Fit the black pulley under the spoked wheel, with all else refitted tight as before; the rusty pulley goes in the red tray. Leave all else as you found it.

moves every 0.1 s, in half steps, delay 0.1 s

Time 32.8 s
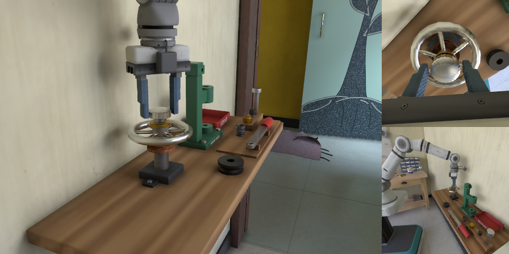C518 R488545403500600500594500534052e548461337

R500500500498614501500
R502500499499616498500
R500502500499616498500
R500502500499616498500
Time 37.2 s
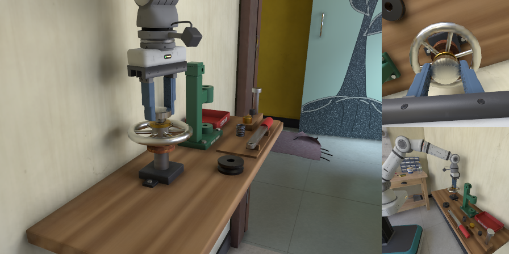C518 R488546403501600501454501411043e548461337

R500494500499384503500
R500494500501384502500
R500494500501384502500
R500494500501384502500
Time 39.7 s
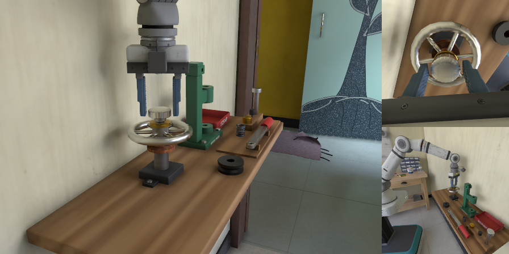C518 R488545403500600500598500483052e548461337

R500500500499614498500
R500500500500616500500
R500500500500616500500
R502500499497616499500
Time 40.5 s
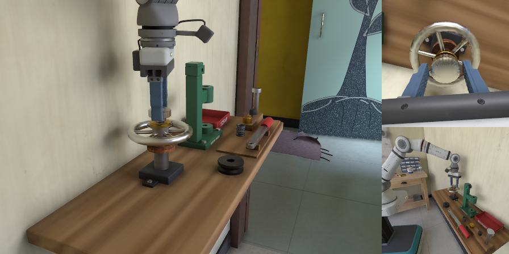C518 R488545403500600500473500404052e548461337

R501500502498616501500
R500500500497616499500
R502500499497616499500
R502500499499616498500
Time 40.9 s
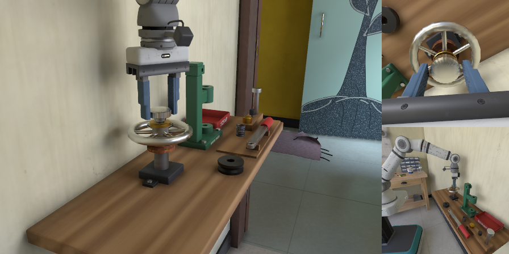C518 R488545403500600500410500456052e548461337

R500500500499616498500
R500500500500614500500
R500500500500614500500
R502500499498616501500
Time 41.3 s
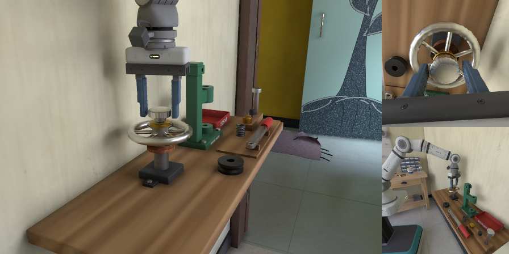C518 R488545403500600501407500536052e548461337

R499500498498616501500
R500500500499616498500
R500498500499608498500
R500500500500570500500
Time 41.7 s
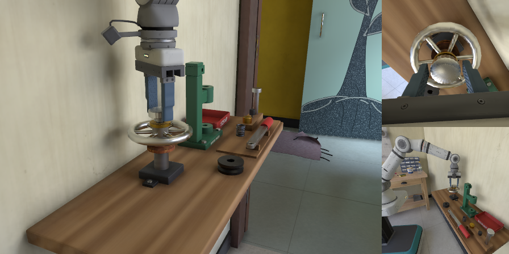C518 R488545403500600500463500593052e548462337

hold
R500500500500504500500
R500500500500500500460
R500500500500500500460
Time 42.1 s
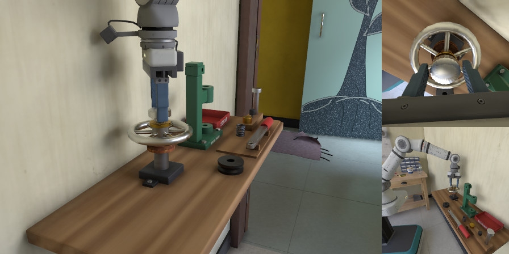C518 R488546403500600500475500597052e548462337

R502498499500498500460
R500500500500498500460
R500500500500500500490
R500500500500500500490
R500500500500492500490
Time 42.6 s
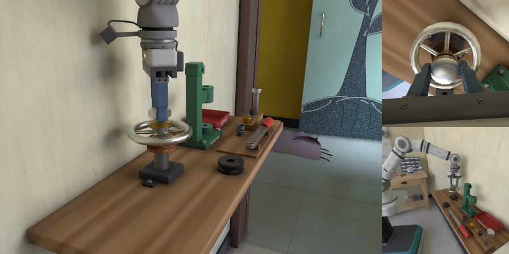C518 R488546403500600500474500597043e548461337

R500500500500454500500
R500498500500412500500
R500498500501390502500
R500498500501384502500
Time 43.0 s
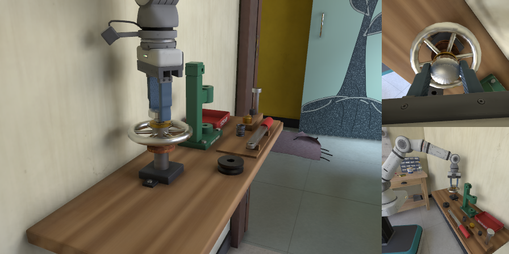C518 R488546403500600500437500578043e548462337

R500498500501384502500
R500498500501384502500
R500498500501384502500
R500496500502384503500
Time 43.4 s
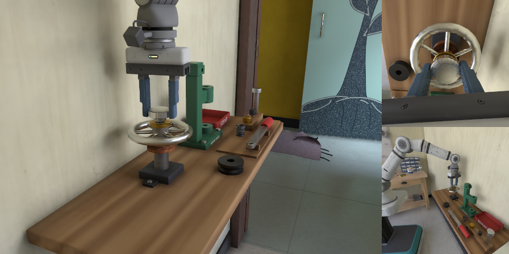C518 R488545403501600500400501505043e548462338

R500496500502384503500
R500496500502384503500
R500496500502386503500
R500496500499386503500
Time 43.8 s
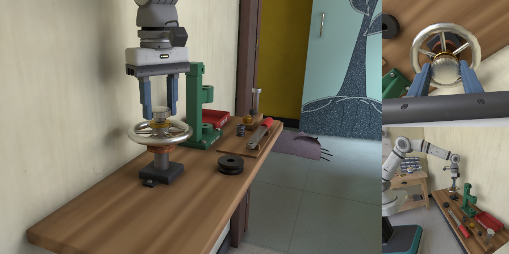C518 R488545403501600501429501429043e548461337

R500496500499384503500
R500494500501384502500
R500494500501384502500
R500494500501384502500
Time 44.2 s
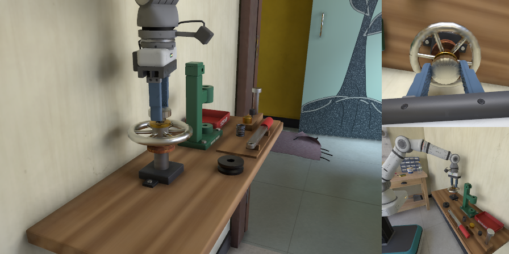C518 R488545403500600500505500400043e548461337

R500494500501384502500
R500494500501384502500
R500494500501384502500
R500492500501384502500
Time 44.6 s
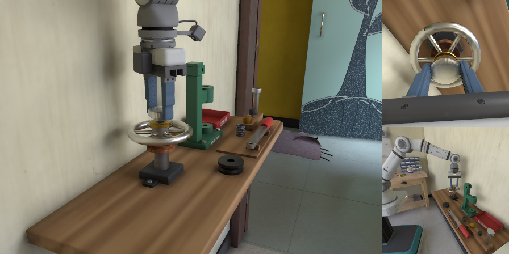C518 R488545403500600500577500437043e548462337

R500492500501384502500
R500492500502384503500
R500492500502384503500
R500492500502392503500
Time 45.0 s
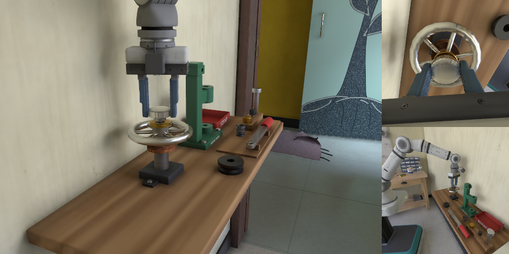C518 R488545403501600500599499515043e548462337

R500492500502432503500
R500492500499474503500
hold
hold
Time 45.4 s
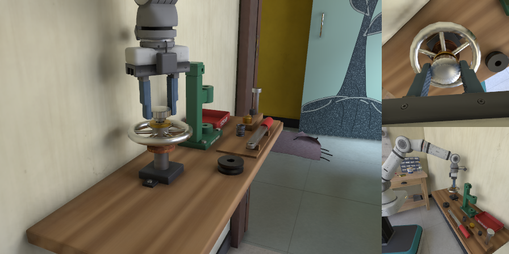C518 R488545403501600500585499553043e548462337

R500492500499500503510
R500492500499500503509
hold
hold
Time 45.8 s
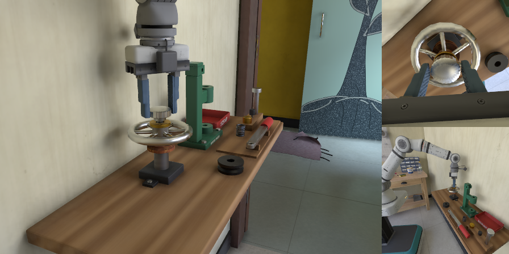C518 R488544403500600501584500554052e548461337

R499504498500508500500
R501502497500546500500
R502500499499588498500
R502500499497612499500
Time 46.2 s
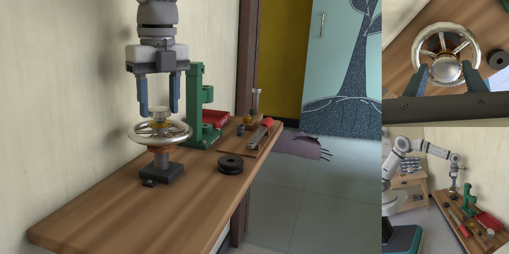C518 R488544403500600501594500534052e548461337

R500502500497616499500
R500500500500616500500
R500500500499614498500
R500500500499614498500
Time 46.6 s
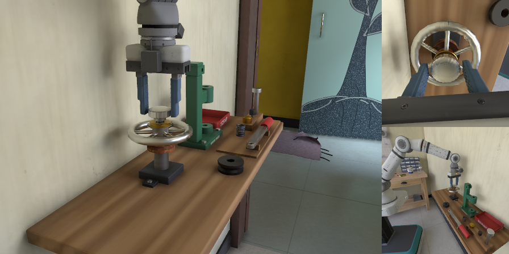C518 R488545403500600500588500453052e548461337

R500502500499616498500
R500500500500616500500
R502500499500616500500
R502500499498616501500
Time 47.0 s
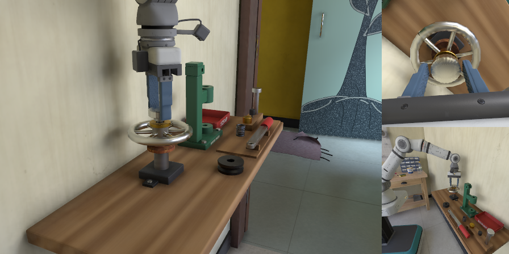C518 R488545403500600501525501403052e548461337

R500500500497616499500
R500500500497616499500
R500500500499614498500
R500500500500614500500
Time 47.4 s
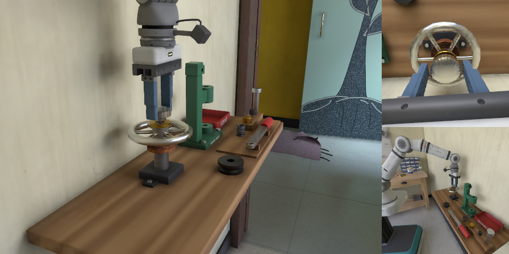C518 R488545403500600500444500417052e548461337

R500500500500616500500
R502500499497616499500
R502500499497616499500
R500500500500616500500
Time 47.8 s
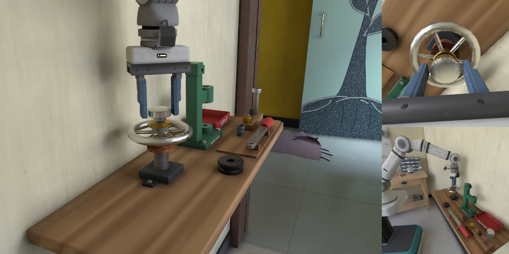C518 R488545403500600500401500485052e548461337

R500500500500616500500
R500500500497616499500
R500500500497616499500
R500500500500614500500
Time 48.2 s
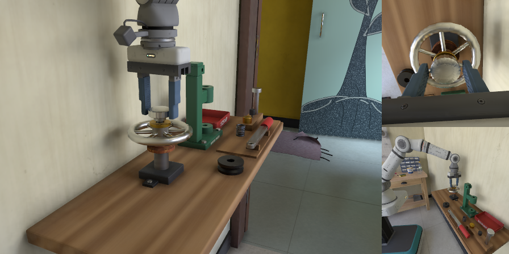C518 R488545403500600500423500564052e548462337

R499500498500606500500
R500500500500570500500
R500500500
R502498499500504500500
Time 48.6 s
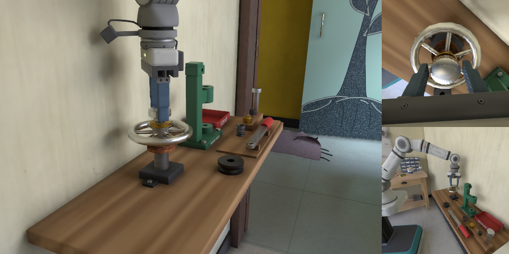C518 R488545403500600500474500597052e548461337

R502498499500500500460
R500500500500500500460
R500500500500500500460
R500500500500500500460
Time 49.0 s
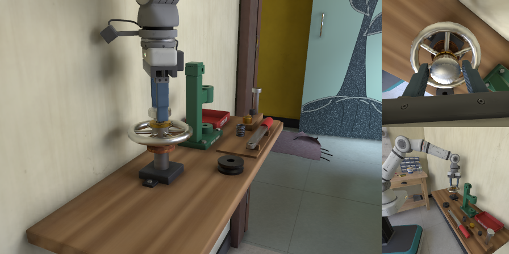C518 R488545403500600500475500597044e548461337

R500500500500500500490
R500500500500498500490
R500498500500492500490
R500498500500454500500
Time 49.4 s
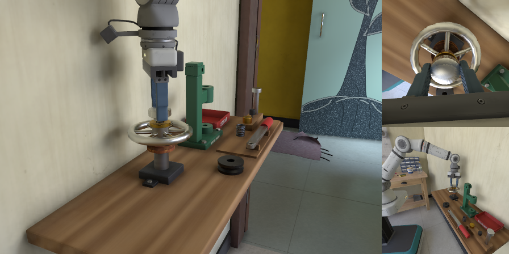C518 R488545403500600500473500596043e548461337

R500498500500412500500
R500498500501388502500
R500498500501384502500
R500498500503384501500
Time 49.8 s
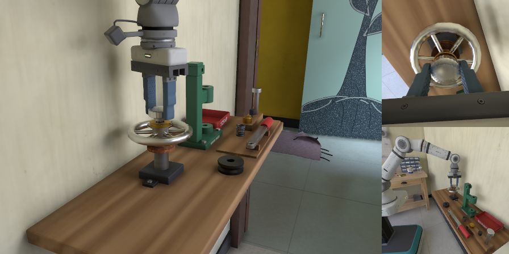C518 R488545403500600500416500554043e548462337

R500496500501384502500
R500496500501384502500
R500496500502384503500
R500496500502386503500
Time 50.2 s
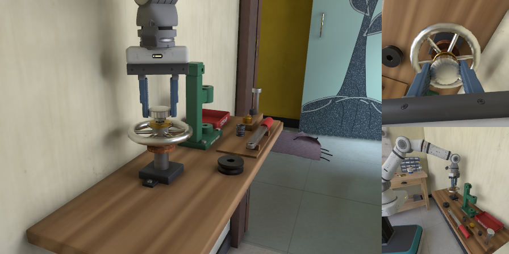C518 R488545403501600500403501474043e548462337

R500496500502386503500
R500496500499384503500
R500496500499384503500
R500494500499384503500
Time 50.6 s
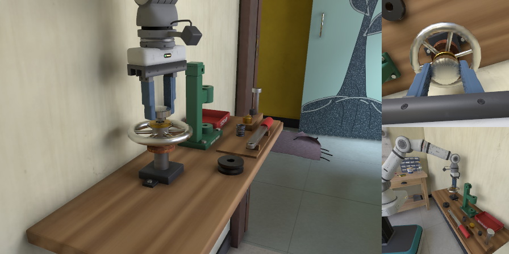C518 R488545403501600500454501411043e548462337

R500494500499384503500
R500494500499384503500
R500494500499384503500
R500494500501384502500
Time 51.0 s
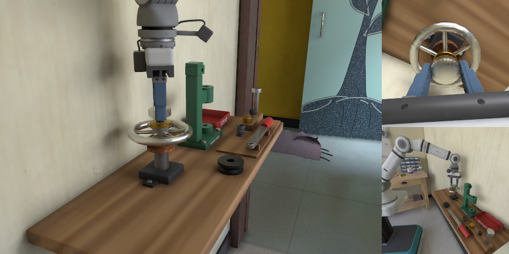C518 R488545403500600500535500407043e548461337

R500494500501384502500
R500492500501384502500
R499492498501384502500
R499492498501384502500
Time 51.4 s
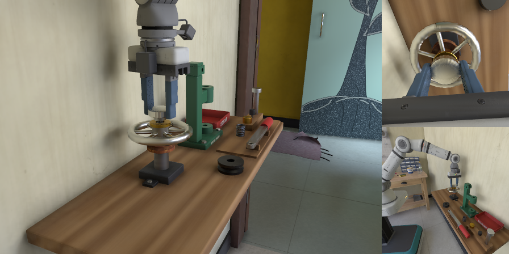C518 R488545403501600500593499464043e548462337

R499492498501384502500
R500492500502384503500
R500492500501392504500
R500492500499432503500
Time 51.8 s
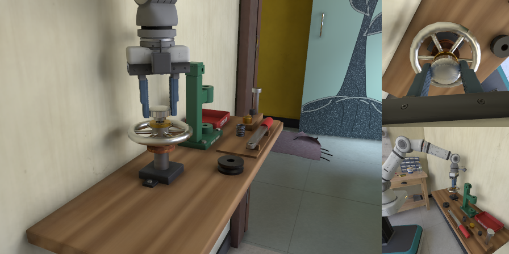C518 R488545403501600500590499543043e548462337

R500492500499474503500
hold
hold
R500492500499500503510
R500492500499500503509
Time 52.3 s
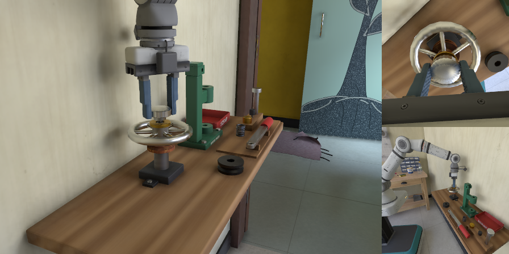C518 R488545403501600500584499554043e548462337

hold
hold
R500502500500508500500
R502502499500546500500
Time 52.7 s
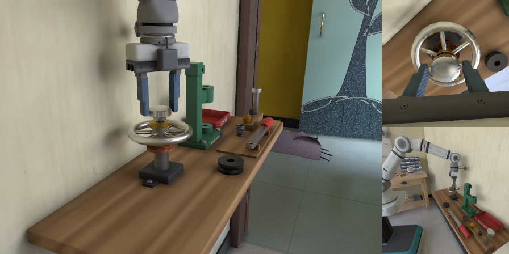C518 R488544403500600500585500553052e548461337

R501502497500590500500
R502502499497612499500
R500502500497614499500
R500500500499616498500
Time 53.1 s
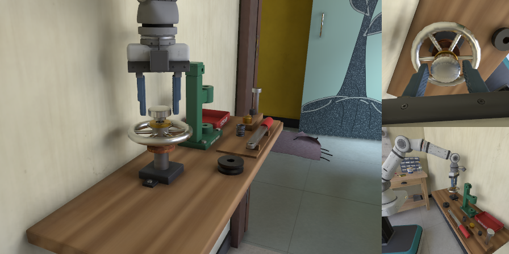C518 R488544403500600500600500493052e549461337

R500500500499616498500
R500500500500616500500
R500500500500616500500
R501500497499614498500
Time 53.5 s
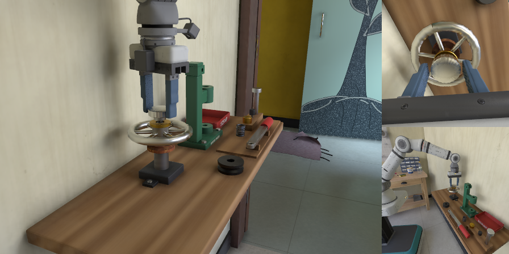C518 R488544403500600501562501421052e549461337

R502500499497614499500
R500500500498616501500
R500500500500616500500
R500500500499616498500
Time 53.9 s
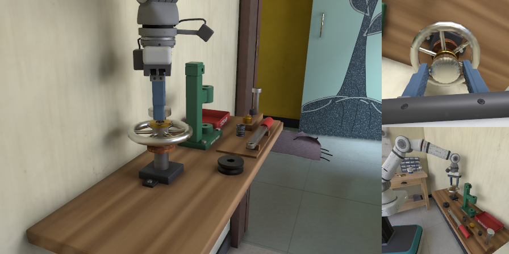C518 R488544403499600500483500401052e549461337

R500500500497616499500
R500500500498616501500
R502500499500616500500
R500500500499614498500
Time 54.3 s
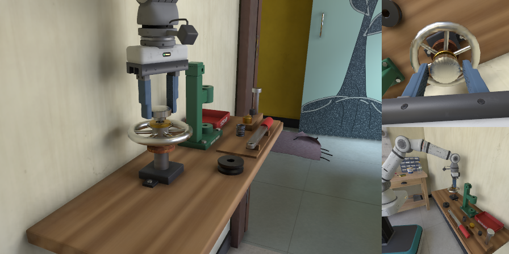C518 R488545403500600500415500447052e549461337

R500500500497614499500
R500500500497616499500
R502500499500616500500
R500500500500616500500
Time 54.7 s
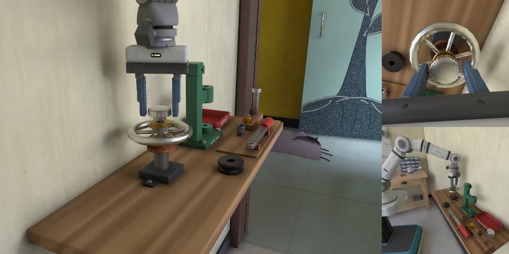C518 R488545403500600500404500527052e548461337

R500500500500616500500
R500500500497616499500
R500500500497608499500
R500500500500568500500
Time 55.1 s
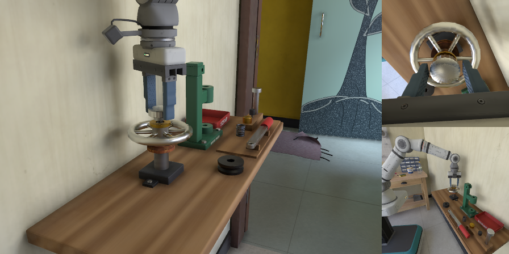C518 R488545403500600500455500589052e548462337

R500500500500526500500
hold
R500500500500500500460
R502500499500500500460
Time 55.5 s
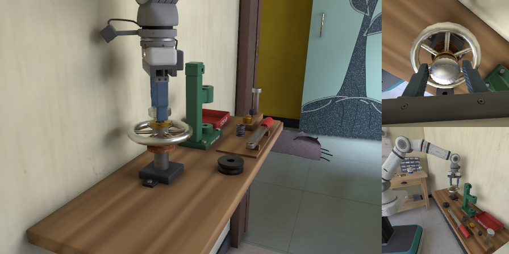C518 R488545403500600500475500597052e548462337

R502498499500500500460
R500498500500500500490
R500498500500496500490
R500498500500484500490
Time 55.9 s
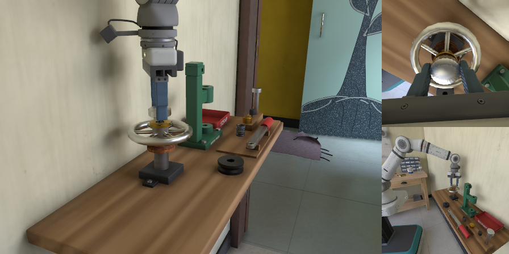C518 R488545403500600500475500597043e548462337

R500496500501470502500
R500494500501462502500
R502494499502460499500
R500496500502462499500
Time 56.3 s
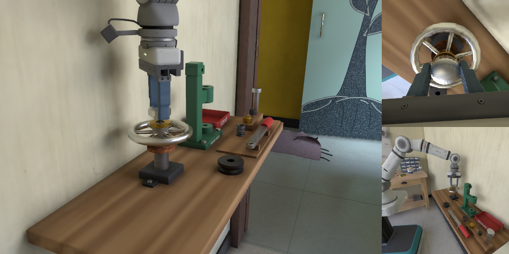C518 R488545403499600500454500589043e548461337

R500496500500464500500
R500496500500476500500
hold
hold
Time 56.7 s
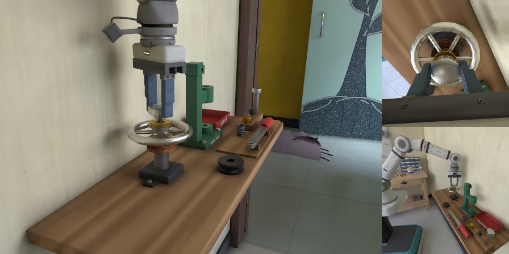C518 R488544403500600500437500577043e548461337

hold
R502492499
R502484496500502500500
R506474481500508500500
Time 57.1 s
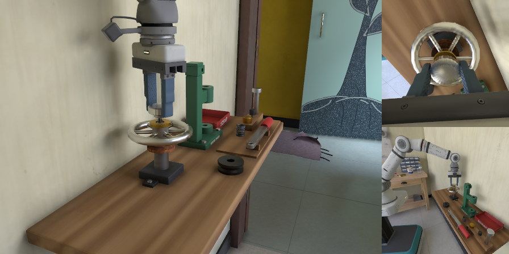C518 R488543403500600501437500578043e549461337

R513472459498512501500
R522486429500516500500
R529508408500516500500
R530534402500516500500
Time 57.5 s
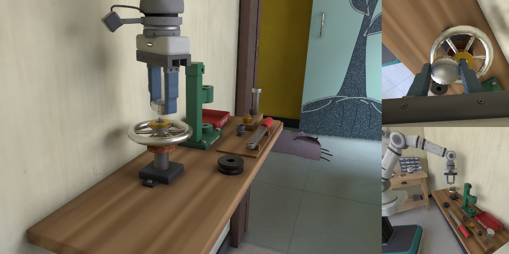C518 R492541390500600501445499584043e554452327

R529552408500516500500
R527566416499518498500
R525574423497518499500
R520584438498516501500
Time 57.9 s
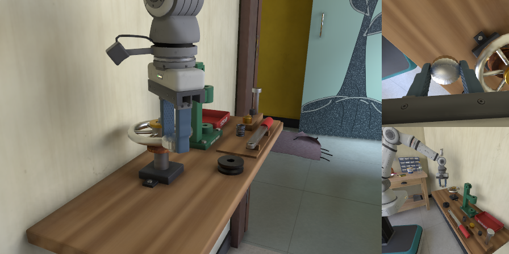C518 R497554371500600500456500590043e557447320

R516588455500514500500
R508574476499510498500
R502550489
R501522497
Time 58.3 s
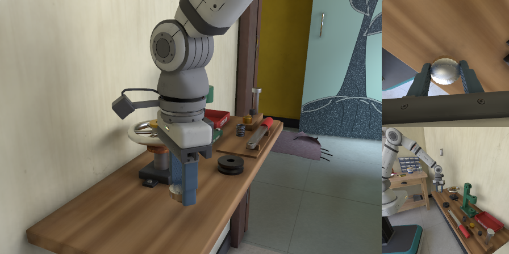C518 R499570365500600500462500593043e553450321

R502506499
hold
hold
R500510500
R500522500
